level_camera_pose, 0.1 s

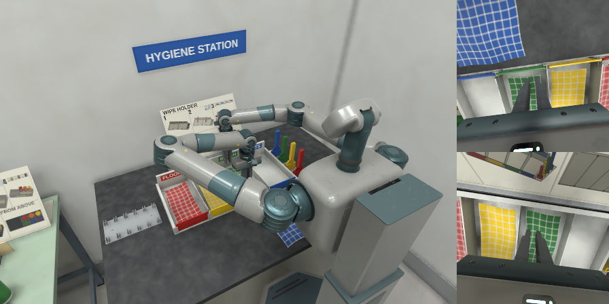R -36 878 1099, 1 100 0, 90 0 44, 14. L 55 878 914, 0 100 0, -89 0 -45, 14. Base. Camera 982, -2 60 80, 100 4 0
R491719525501600500590500544014 L514719479500600500411500455014 B500500500

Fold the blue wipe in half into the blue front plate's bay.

R491719524500600500590500544014 L514719478500600500411500455014 B460481501
